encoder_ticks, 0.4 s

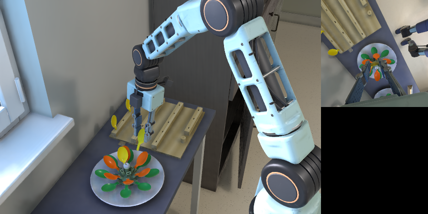R joints 23 30 -4 106 9 43 73, 479 -195 168, 7 5 -100, -96 29 -5, 30. Torso joints 370. Base. Camera 81 586 968, 31 -72 -62, -92 -39 0
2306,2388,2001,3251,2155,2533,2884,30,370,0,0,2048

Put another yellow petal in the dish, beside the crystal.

2273,2384,1980,3279,2192,2513,3064,29,371,0,0,2048
